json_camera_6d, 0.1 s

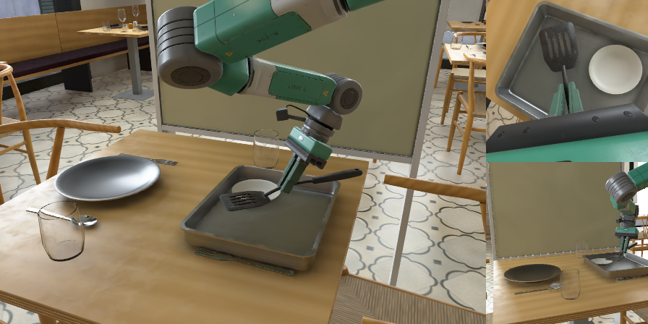R 92 51 892, -47 86 20, -30 -37 88, 8. Base. Camera 497, 0 -91 -41
{"arm": {"position": [0.092, 0.051, 0.892], "rotation": [-0.833, -0.352, -0.428, -0.298, -0.366, 0.882], "gripper": 0.008}, "base": [0.000, 0.000, 0.000]}

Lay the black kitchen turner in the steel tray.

{"arm": {"position": [0.064, 0.056, 0.889], "rotation": [-0.749, -0.342, -0.567, -0.452, -0.361, 0.815], "gripper": 0.000}, "base": [0.000, 0.000, 0.000]}
